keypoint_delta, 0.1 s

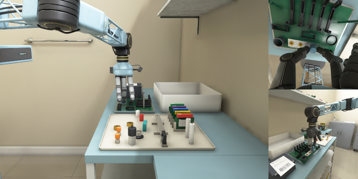R -57 262 1112, 1 100 -4, 16 -4 -99, 20, tips 0 -23 177, 30 125 157, 0 20 179, -30 122 159. Camera 321, 0 20 98, 100 0 0

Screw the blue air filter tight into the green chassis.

R500500499505500485495501516t500508497i500493506m500488495r500498502
